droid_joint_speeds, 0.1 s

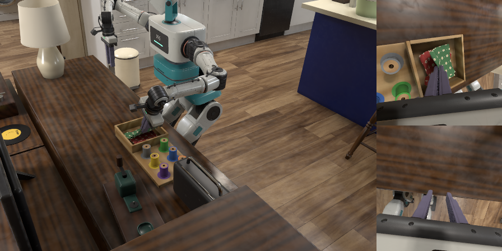R joints 123 56 -109 127 110 -86 68, 346 -214 852, 0 1 -100, 0 -100 -1, 40. L joints 92 74 -88 69 119 -94 -1, 456 450 823, 2 -50 -87, 3 -87 50, 2. Torso joints 200. Base. Camera 955 1580 1659, -45 -70 -55, -85 52 3

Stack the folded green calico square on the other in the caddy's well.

[0.00, 0.00, 0.00, 0.00, 0.00, 0.00, 0.00, 0.69, -0.02, 0.00, 0.01, -0.04, 0.04, 0.00, -0.04, 0.67, 0.000, 0.000, 0.000, 0.00]
